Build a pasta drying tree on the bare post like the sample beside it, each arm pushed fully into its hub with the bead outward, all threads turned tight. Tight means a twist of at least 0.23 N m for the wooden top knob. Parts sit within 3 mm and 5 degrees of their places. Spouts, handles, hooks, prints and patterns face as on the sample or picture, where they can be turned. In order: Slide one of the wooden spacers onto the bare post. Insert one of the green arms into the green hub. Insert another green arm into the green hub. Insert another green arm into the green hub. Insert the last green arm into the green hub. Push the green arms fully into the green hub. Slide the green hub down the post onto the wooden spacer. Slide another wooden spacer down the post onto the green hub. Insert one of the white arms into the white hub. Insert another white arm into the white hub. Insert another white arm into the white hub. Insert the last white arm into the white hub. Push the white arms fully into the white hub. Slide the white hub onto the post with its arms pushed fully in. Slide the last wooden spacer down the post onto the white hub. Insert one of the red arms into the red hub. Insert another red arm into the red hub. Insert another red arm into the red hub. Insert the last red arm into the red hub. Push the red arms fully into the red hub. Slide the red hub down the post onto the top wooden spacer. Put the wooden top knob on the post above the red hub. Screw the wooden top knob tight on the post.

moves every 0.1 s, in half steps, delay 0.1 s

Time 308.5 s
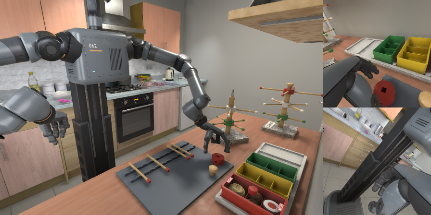C517 R403571386497598519482481597022t517527623i525566625m506566624r487540566e335505376 L565602417504591460401499489084t517504624i528403625m506403625r487460567e531509507

Lt500497500i500503500m500503500
L499504498t500495500i500505500m500505500
L501508498t500495500i500505500m500505500
L503516495499500498500t500495500i500505500m500505500
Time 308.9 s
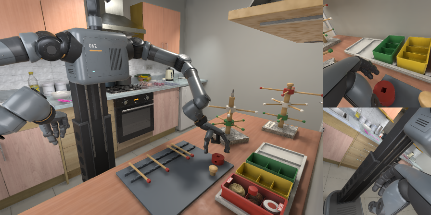C517 R403571386497598519482481597022t517527623i525566625m506566624r487540566e335505376 L565603416503591460401499489077t517500624i528407625m506406625r487460567e531509506

L506522492t500495500i500505500m500505500
L505526488501500498500t500495500i500505500m500505500
L505524490t500495500i500505500m500505500
L502518491499500498500t500495500i500505500m500505500
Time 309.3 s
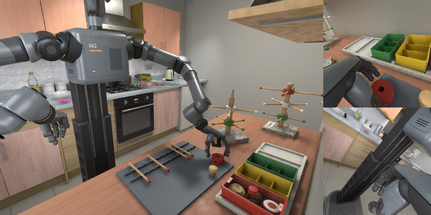C517 R403571386497598519482481597022t517527623i525566625m506566624r487540566e335505376 L566608415505592460401500489065t517494624i527413625m506412625r487460567e529513502

L503512495t500496500i500505500m500505500
Lt500496500i500505500m500505500
Lt500496500i500505500m500505500
Lt500496500i500505500m500505500
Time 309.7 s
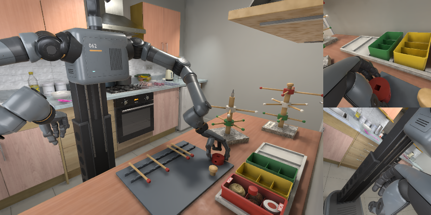C517 R403571386497598519482481597022t517527623i525566625m506566624r487540566e335505376 L566610414505591460401501489055t517490624i527419625m506418625r487460567e529514501

Lt500496500i500505500m500505500
Lt500501500i500499500m500502500
Lt501485498i500506499m500506498r500500499
Lt502469494i499514498m500513496r500500497
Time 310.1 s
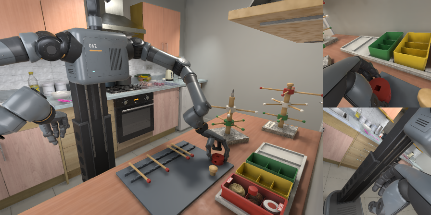C517 R403571386497598519482481597022t517527623i525566625m506566624r487540566e335505376 L566610414505591460401501489051t517489624i526421625m506422625r487460567e529514501

Lt503457488i498521496m500519494
L500498500t503460488r500500497
R502500499500504500500 L500492500t505459487i498523495m500522493r500500497
R506504500502512501500 L500484500r500500497
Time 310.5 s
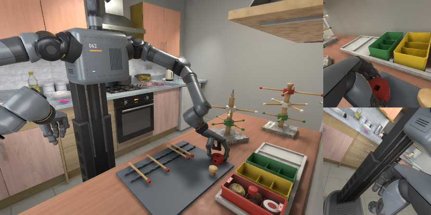C517 R403571386497598519483481597022t517527623i525566625m506566624r487540566e335505376 L566610414505591460401501489046t515485623i526423625m506422624r487460563e529514501

R526510503503522503500 L500476500501496502500r500500497
R548518507503528503500 L499470498504492507500
R573528508501532504500 L499472498506484515500t506459487r500499497
R590534509501534502500 L499480498508478521500
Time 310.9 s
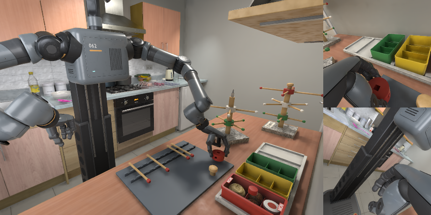C517 R413575387498598521503479598022t517527623i525566625m506566624r487540566e338513376 L566604414503593462402496482046t516485623i526423625m506422624r487459559e530511502

R599536511500532500500 L499482496509476524500
R599536511500530500500 L497480497510474526500r500499499
R599536511500528500500e558566500 L492480500510474526500
R598536509498528501500 L489478499507474525500
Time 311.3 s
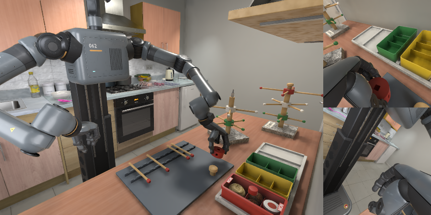C517 R435583390501598522524478595022t517527623i525566625m506566624r487540566e350527375 L565600414492594468409480463046t516485623i526423625m506422624r487458557e530510498

R600536508498528501500 L489478499507474525500
R600536508498530499500 L487478499507474525500
R598538509498532499500 L485476500507474525500
R596540508498534499500 L482474501508474527500
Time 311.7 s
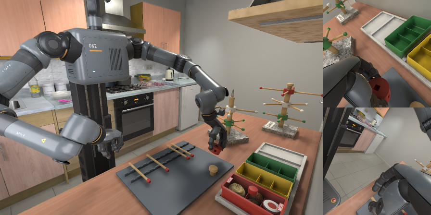C517 R454590391505598521542479588022t517527623i525566625m506566624r487540566e360535375 L562596413482594470422468447046t516485623i526423625m506423624r487458557e530509495

R587542506497536497500 L479472500506474527500
R574544504495536497500 L478472502505474526500
R555544503494536495500 L476470503505476526500
R538542502494534495500 L474468503505476526500
